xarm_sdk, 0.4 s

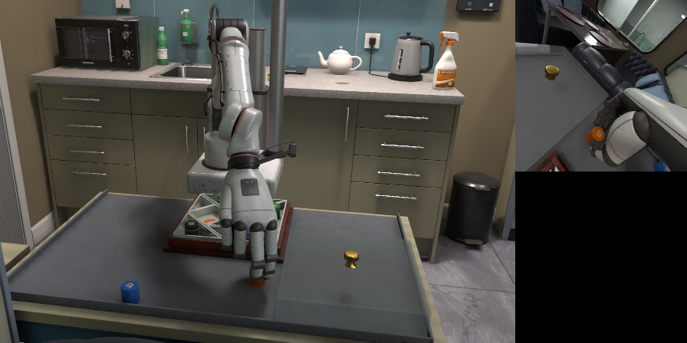R 782 220 832, 0 0 -100, 95 31 0, 32, tips 22 39 176, 34 92 178, 9 93 178, -14 57 94, -30 55 85. Base. Camera 1637 336 1363, -93 -13 -36, -15 99 2
arm.set_servo_cartesian([782.0, 220.2, 831.5, 180.0, 0.2, 107.8])
arm.set_gripper_position(199)
arm.move_thumb(21.6, 39.2, 176.3)
arm.move_index(33.5, 92.0, 178.1)
arm.move_middle(9.1, 92.8, 177.8)
arm.move_ring(-13.8, 56.8, 93.9)
arm.move_little(-30.4, 55.4, 84.7)
base.move(0.0, 0.0, 0.0)

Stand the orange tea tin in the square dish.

arm.set_servo_cartesian([781.6, 220.0, 829.2, 180.0, 0.2, 107.8])
arm.set_gripper_position(164)
arm.move_thumb(21.1, 41.0, 176.5)
arm.move_index(33.6, 88.2, 178.3)
arm.move_middle(9.1, 90.1, 177.9)
arm.move_ring(-13.8, 57.2, 93.8)
arm.move_little(-30.2, 55.5, 84.8)
